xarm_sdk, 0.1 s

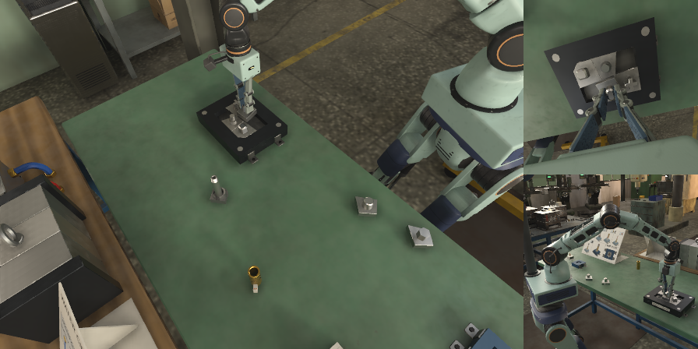R 550 -305 84, 0 0 -100, 30 -95 0, 17. Base. Camera 721 389 736, -16 -55 -82, -93 35 -6
arm.set_servo_cartesian([549.8, -304.9, 84.0, -179.9, -0.2, 17.6])
arm.set_gripper_position(104)
base.move(0.0, 0.0, 0.0)

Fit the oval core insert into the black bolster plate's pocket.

arm.set_servo_cartesian([549.8, -304.9, 78.6, -179.9, -0.2, 17.6])
arm.set_gripper_position(53)
